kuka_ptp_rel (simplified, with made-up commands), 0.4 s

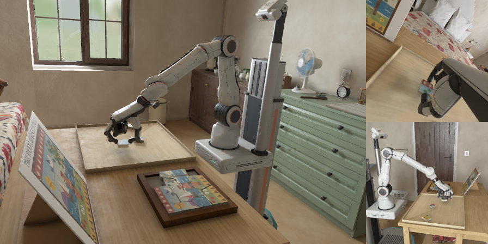R joints -9 5 117 -40 29 39, 639 59 43, 3 -1 -100, 98 -21 3, 25, tips 24 35 155, 24 98 157, 9 64 89, -14 60 80, -31 60 73. Torso joints 324. Base. Camera 939 1238 529, -43 -86 -30, -90 43 7

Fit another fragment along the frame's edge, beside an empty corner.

PTP_REL {A1 -3.86, A2 -0.18, A3 -1.36, A4 -2.26, A5 3.39, A6 2.61}
GRIP(9.8)
